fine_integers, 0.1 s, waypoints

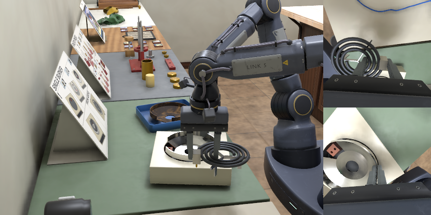R 385 -157 90, 0 0 -100, -77 -64 0, 2. L 474 102 164, 0 0 -100, 96 -28 0, 51. Base. Camera 750 929 653, -19 -90 -39, -98 21 -2
38482,-15704,9008,28426,-13363,-52,215,47397,10151,16378,25156,18814,-21,5105,0,0,0

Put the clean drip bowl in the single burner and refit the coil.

38479,-15765,7858,28388,-13540,0,14,47390,10174,16435,25136,18807,-101,4115,18,-58,0
